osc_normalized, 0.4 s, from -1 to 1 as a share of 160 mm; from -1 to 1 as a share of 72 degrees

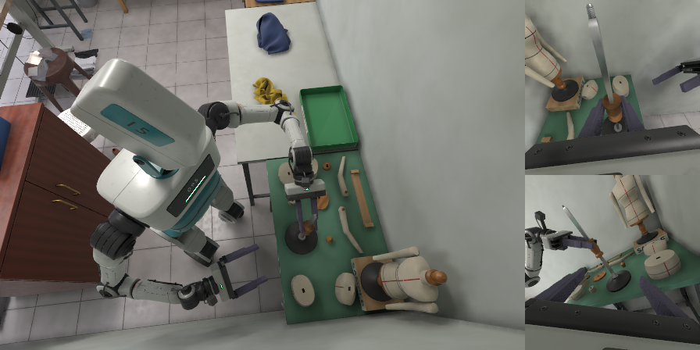R 416 -72 949, 54 82 -18, 56 -52 -65, 128. L 505 117 1020, 50 -60 -63, -76 -64 0, 36. Base. Camera 487 -127 1950, -22 33 -92, 85 52 -2

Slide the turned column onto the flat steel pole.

[0.000, 0.000, 0.000, 0.000, 0.000, 0.000, -1.00, 0.000, 0.000, -0.439, 0.000, 0.000, 0.000, 0.59, 0.000, 0.000, 0.000]
